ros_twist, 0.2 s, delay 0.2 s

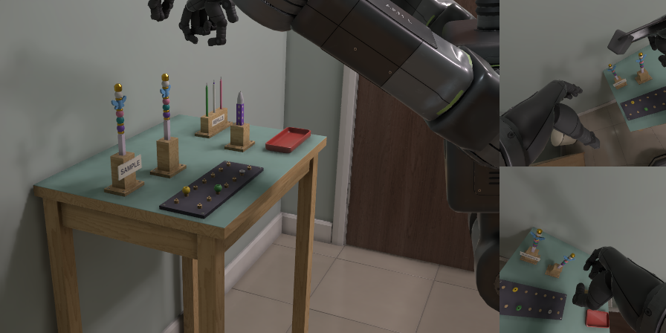R 573 -182 280, 1 0 -100, 93 -38 1, 17, tips 17 24 106, 17 69 108, 7 43 74, -10 40 66, -21 39 59. L 501 54 377, 0 0 -100, -100 0 0, 96, tips 15 12 123, 21 -106 124, 4 -106 125, -13 -107 122, -28 -104 102. Camera 155 1012 507, 24 -90 -36, -96 -26 1

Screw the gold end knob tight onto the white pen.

right_twist: {linear: {x: -0.041, y: 0.011, z: 0.001}, angular: {x: -0.01, y: -0.01, z: 0.30}}
right_gripper: {position: 0.017}
right_thumb: {thumb_x: 0.000, thumb_y: 0.000, thumb_z: 0.000}
right_index: {index_x: 0.000, index_y: 0.000, index_z: 0.000}
right_middle: {middle_x: 0.000, middle_y: 0.000, middle_z: 0.000}
right_ring: {ring_x: 0.000, ring_y: 0.000, ring_z: 0.000}
right_little: {little_x: 0.000, little_y: 0.000, little_z: 0.000}
left_twist: {linear: {x: 0.000, y: -0.002, z: 0.000}, angular: {x: 0.00, y: 0.00, z: 0.00}}
left_gripper: {position: 0.096}
left_thumb: {thumb_x: 0.000, thumb_y: 0.000, thumb_z: 0.000}
left_index: {index_x: 0.000, index_y: 0.000, index_z: 0.000}
left_middle: {middle_x: 0.000, middle_y: 0.000, middle_z: 0.000}
left_ring: {ring_x: 0.000, ring_y: 0.000, ring_z: 0.000}
left_little: {little_x: 0.000, little_y: 0.000, little_z: 0.000}
